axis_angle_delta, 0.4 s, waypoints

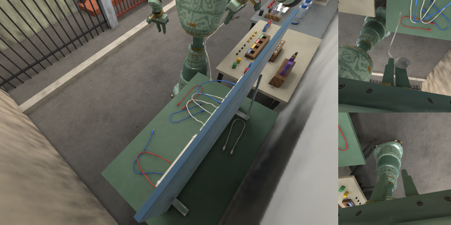R 342 -139 1195, -17 1 -99, -1 -100 0, 30. L 338 288 1365, -7 -32 -95, 97 -24 1, 5. Base. Camera 1210 487 1859, -41 -31 -86, -52 85 -6

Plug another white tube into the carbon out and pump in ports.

right position: 0.0 0.0 0.0; rotation: 0.96 0.26 -0.03 0.1
left position: 3.4 -7.1 1.8; rotation: 0.31 -0.17 -0.94 25.2; gripper: 0.0
base: 0.0 0.0 0.0
